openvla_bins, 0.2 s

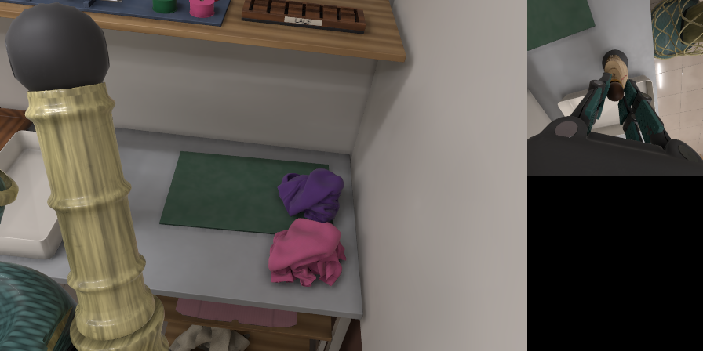R -463 -81 1130, -7 74 67, -59 51 -62, 24. Base. Camera 1058, 8 -74 -67

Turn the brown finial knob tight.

128 128 128 128 128 128 85 128 128 128
